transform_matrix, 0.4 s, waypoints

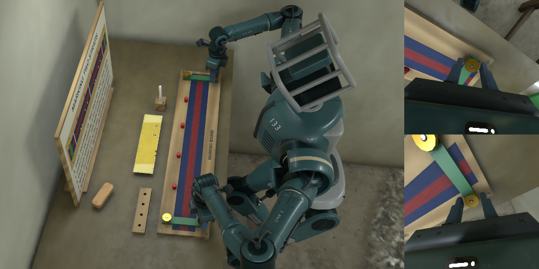R 277 -435 845, 0 0 -100, -40 -92 0, 38. L 328 232 847, 0 0 -100, -23 97 0, 38. Base. Camera 398 1006 2262, -4 -62 -78, -100 0 5
right matrix: 0.915 -0.402 0.001 0.277 -0.402 -0.915 -0.001 -0.435 0.001 0.000 -1.000 0.845; gripper: 0.038
left matrix: -0.972 -0.233 -0.001 0.328 -0.233 0.972 0.002 0.232 0.000 0.002 -1.000 0.847; gripper: 0.038
base: 0.000 0.000 0.000

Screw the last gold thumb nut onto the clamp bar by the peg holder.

right matrix: 0.994 0.105 0.002 0.276 0.105 -0.994 0.001 -0.435 0.002 -0.001 -1.000 0.845; gripper: 0.017
left matrix: -0.440 -0.898 -0.002 0.328 -0.898 0.440 0.000 0.233 0.000 0.002 -1.000 0.847
